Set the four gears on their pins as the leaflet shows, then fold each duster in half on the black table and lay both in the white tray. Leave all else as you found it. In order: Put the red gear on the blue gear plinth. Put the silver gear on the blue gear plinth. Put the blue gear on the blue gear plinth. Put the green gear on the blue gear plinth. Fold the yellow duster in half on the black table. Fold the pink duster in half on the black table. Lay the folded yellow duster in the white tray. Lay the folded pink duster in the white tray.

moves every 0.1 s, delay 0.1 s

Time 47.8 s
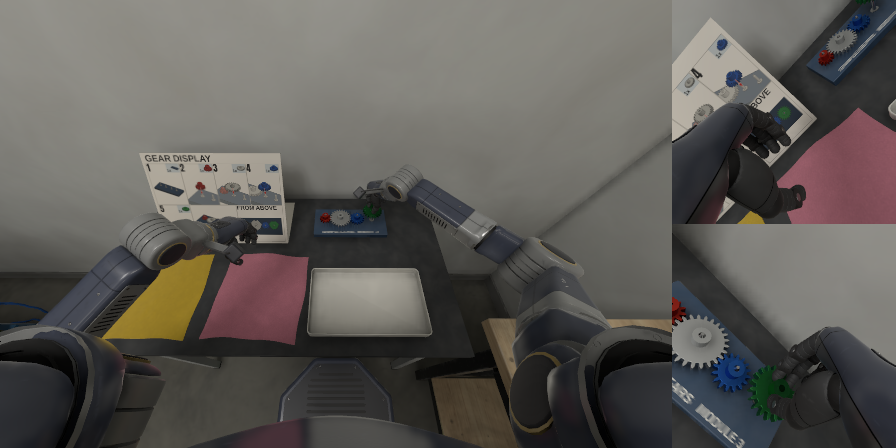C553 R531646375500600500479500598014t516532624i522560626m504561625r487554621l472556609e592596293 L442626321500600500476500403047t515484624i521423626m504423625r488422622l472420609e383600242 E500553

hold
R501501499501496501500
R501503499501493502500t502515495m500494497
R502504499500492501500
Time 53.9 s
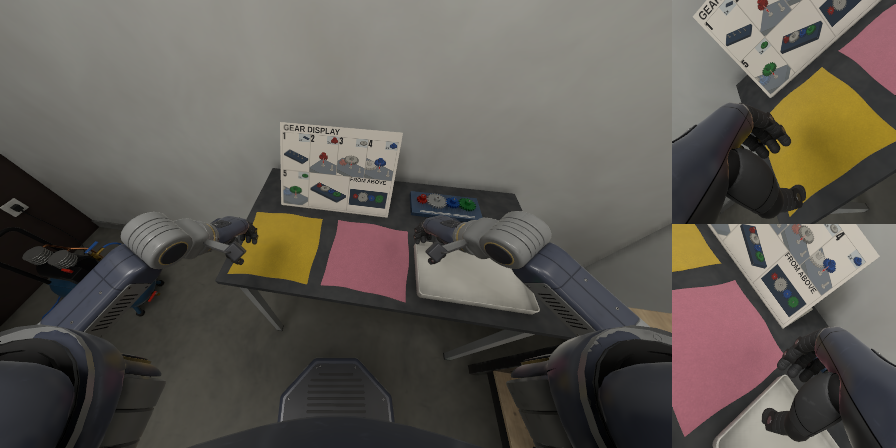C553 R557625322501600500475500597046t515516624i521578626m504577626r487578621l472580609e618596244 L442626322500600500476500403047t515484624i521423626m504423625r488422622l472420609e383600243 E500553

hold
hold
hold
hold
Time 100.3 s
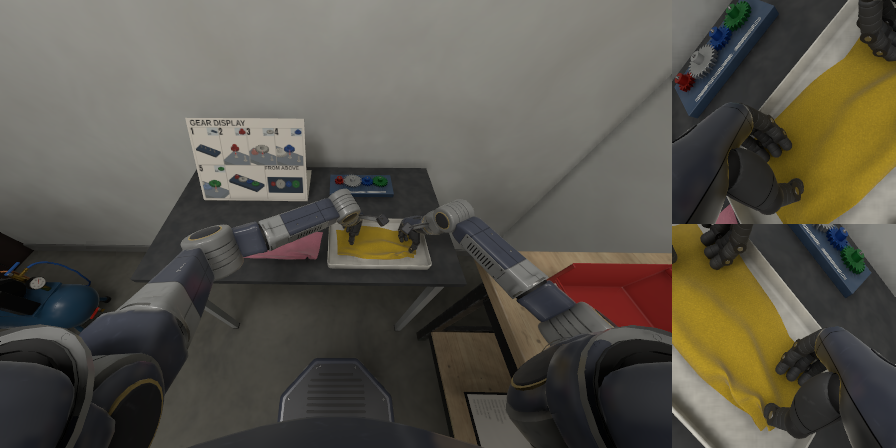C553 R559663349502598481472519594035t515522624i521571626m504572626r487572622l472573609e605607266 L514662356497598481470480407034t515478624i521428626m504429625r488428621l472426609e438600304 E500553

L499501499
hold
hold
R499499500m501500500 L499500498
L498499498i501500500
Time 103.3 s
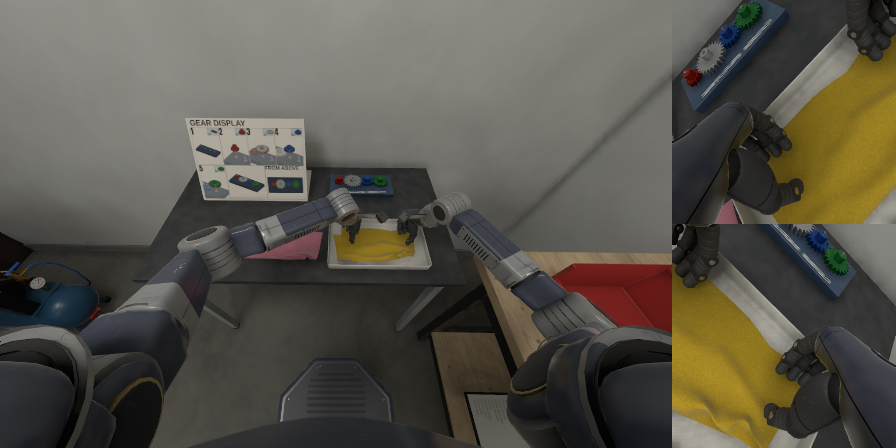C553 R558660356494598481484518597035t515522624i521571626m504572625r487572622l472573609e602606272 L515660357503598481475482405034t515478624i521429625m504429625r488428621l472426609e437600303 E500553

R500502507501504501500 L502502506
R500506504 L500507504
R499507501500500500500 L499507501
R498506500 L499505500
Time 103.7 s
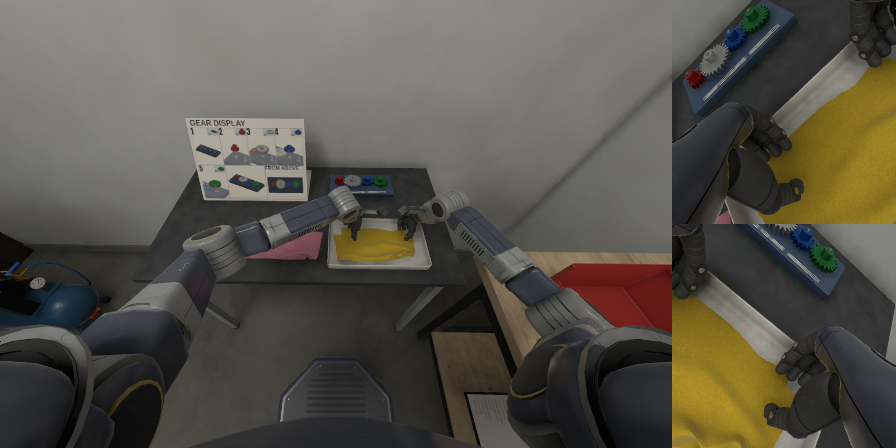C553 R558662360492598482488517598035t515522624i521571626m504572625r487572622l472573609e601607273 L516662360505598482478483404034t515478624i521429625m504429625r488428621l472426609e439601303 E500553

R499504499 L499503499
R499502499 L499502498
L497501499
L495501499
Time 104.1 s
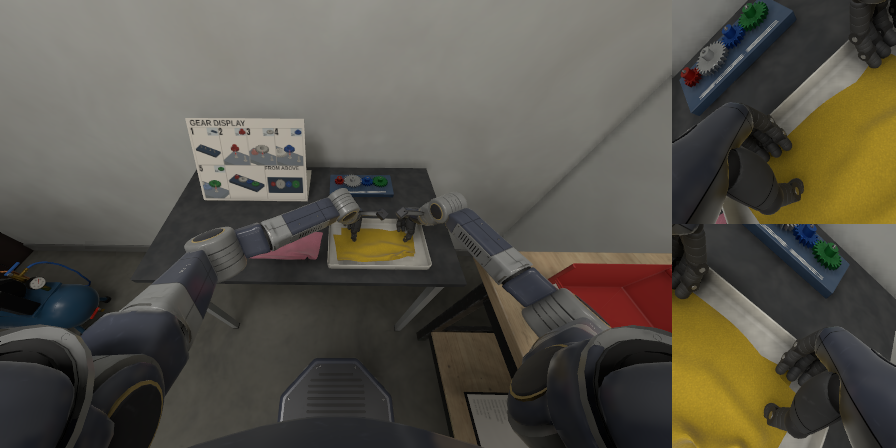C553 R558663360492598482488516598035t515522624i521571626m504571625r487572622l472573609e600607273 L516663360506598482478484404034t515478624i521429625m504429625r488428621l472426609e439601303 E500553

Rm501500501 L493500499e495498501
L491500499m500499501
L490500499
L490500499
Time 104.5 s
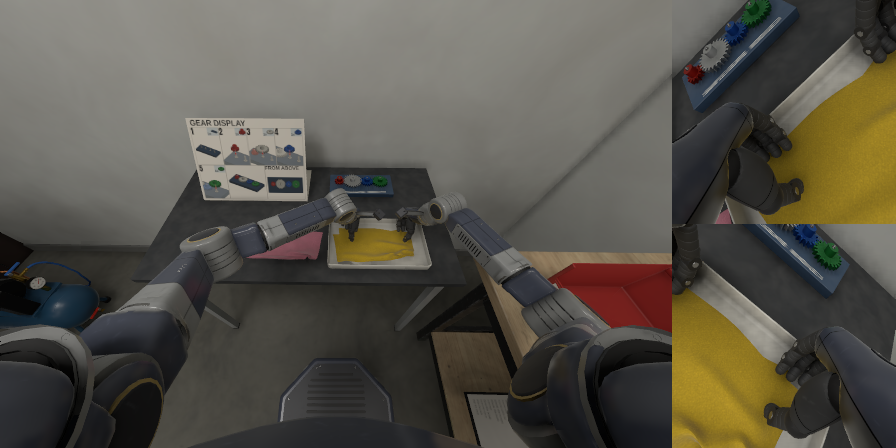C553 R558663360492598483488516598034t515522624i521571626m504570625r487572622l472573609e600607273 L513663360506598482478484404034t515478624i521429625m504429625r488428621l472426609e436601303 E500553

Rm500502501
Lm500498501
hold
Rm499503501
L499500499
L497500498m499497501
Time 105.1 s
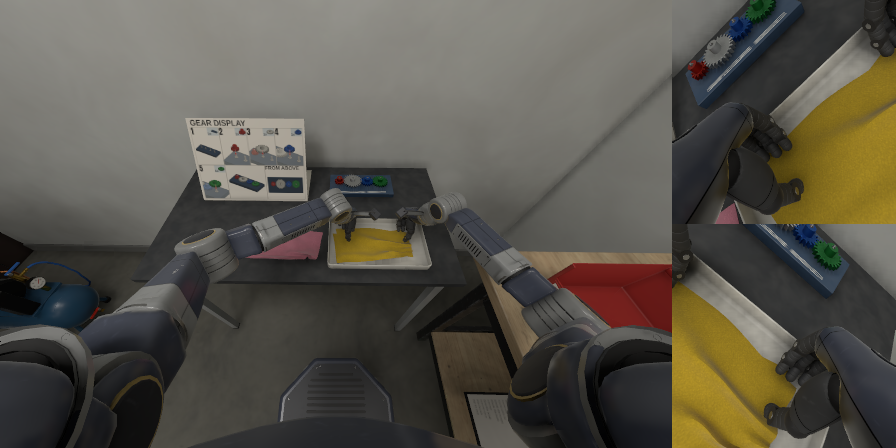C553 R558663360492598483488516598034t515522624i521571626m504570625r487572622l472573609e601607273 L511663360506598482478484404034t515478624i521429625m504429625r488428621l472426609e435601303 E500553

L495501496
Rm500503501 L494501495
R500500499 L494500495m500498501
R500497499 L497498496
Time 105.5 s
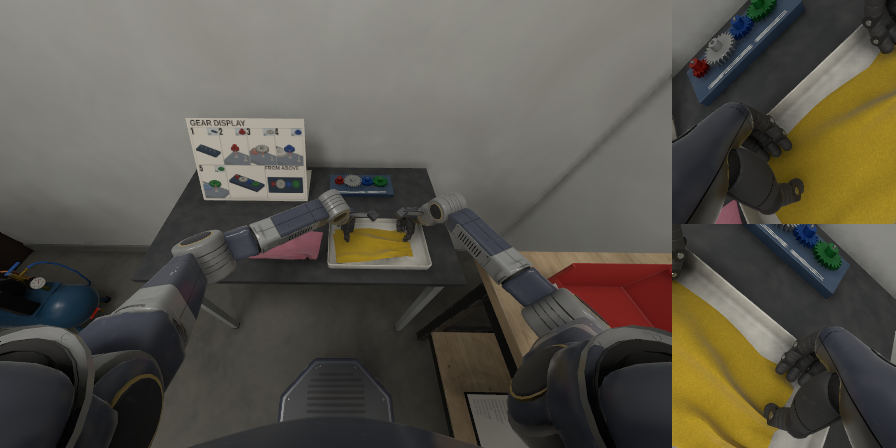C553 R558663360492598483488516598034t515522624i521571626m504571625r487572622l472573609e601607273 L510663359506598482477484404034t515478624i521429625m504428625r488428621l472426609e433602302 E500553

R500493499m500503501 L498494498
R500487499e504493504 L499488499
R499483499m500499500e505491504 L501483499m500501500
R499488499m500498499 L500488498m500502499
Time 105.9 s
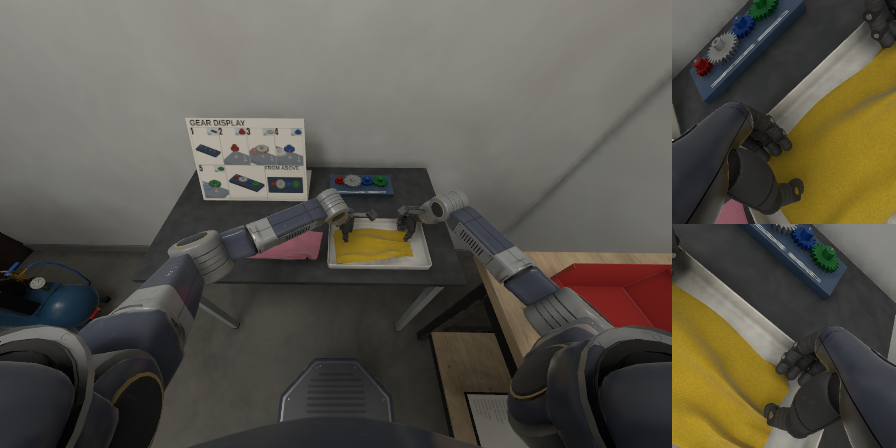C553 R558659360492598482488517598036t515522624i521571626m504573626r487572622l472573609e602605273 L509659358506598482478484404035t515478624i521429625m504427626r488428621l472426609e432601302 E500553

hold
hold
hold
hold
L500499499
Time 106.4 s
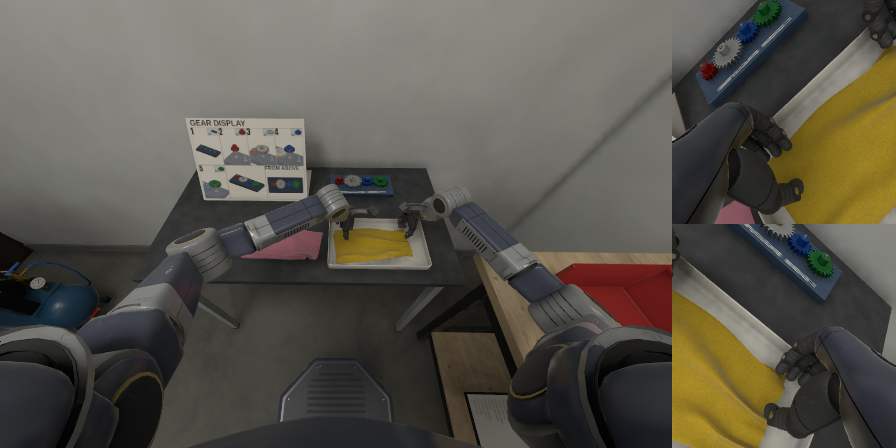C553 R558658360492598482488517598035t515522624i521571626m504571625r487572622l472573609e602605274 L509658358506598482478483404034t515478624i521429625m504429625r488428621l472426609e431601302 E500553

hold
R499500499
hold
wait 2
R499488496t500498500i500503500m500503500r500503500l501503500 L499489496t500503500i500497500m500497500r500497500l500497500
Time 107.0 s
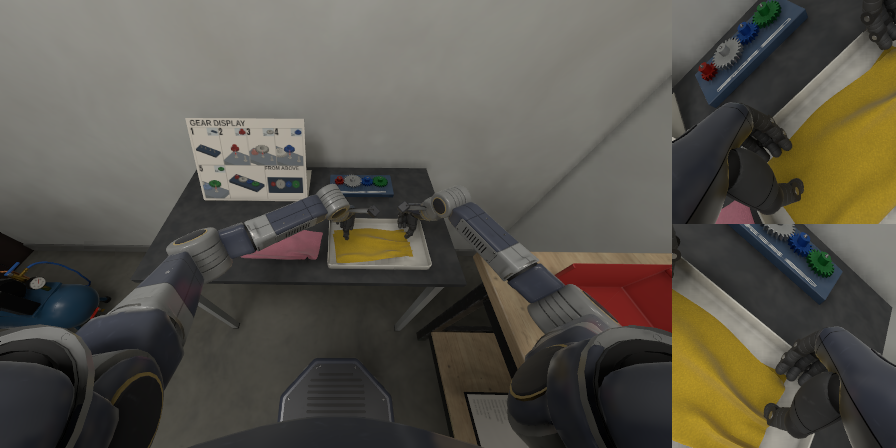C553 R558658360492598482488517598035t515522624i521571626m504571625r487572622l472573609e602605274 L509658358506598482478483404034t515478624i521429625m504429625r488428621l472426609e432600302 E500553

R498478493 L498479493
R491477492501500499500t500498500l500503500 L490477493501500500500
R481482493502500499500 L480482494502500500500e480495497
R467490491503500499500 L467491494503500500500e471500490
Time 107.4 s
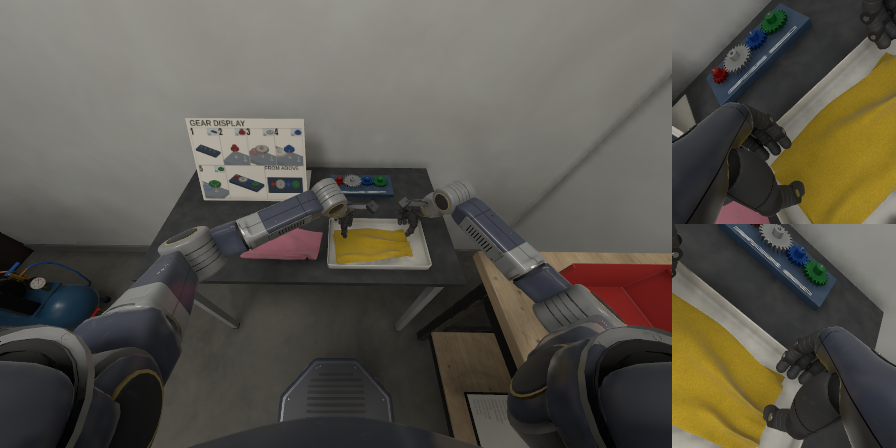C553 R554649358492598484488515598040t515520624i521574626m504574625r487575622l472577609e603603274 L505649356505598484478485404040t515480624i521426625m504426625r487425621l472423609e426599302 E500553

R455498489503500499500 L456498492503500501500e464506481
R450501487503500498500 L451501490503501501500e462508475
R450501487504500498500 L450501490503501501500e463507471
R451501487504500499500 L451502490503500501500e465506469
